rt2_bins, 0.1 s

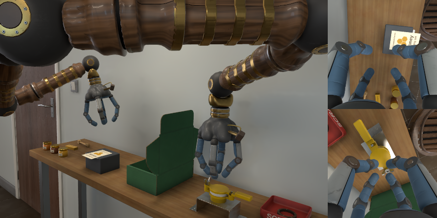R 629 -99 996, 0 -1 -100, -54 84 -1, 31, tips 0 -25 179, 25 0 179, -1 26 179, -26 0 179. L 480 522 1065, 15 -23 -96, -42 -90 15, 69, tips 0 44 179, 44 0 178, 0 -44 178, -44 0 179. Base. Camera 26 -686 1317, 55 82 -15, 84 -55 3

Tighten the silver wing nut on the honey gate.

0 127 133 123 128 128 143 214 128 128 128 128 128 128 128 128 128 128 128 128 128 128 128 128 128 128 165 128 128 128 128 128 128 128 128 128 128 128 128 128 128 128
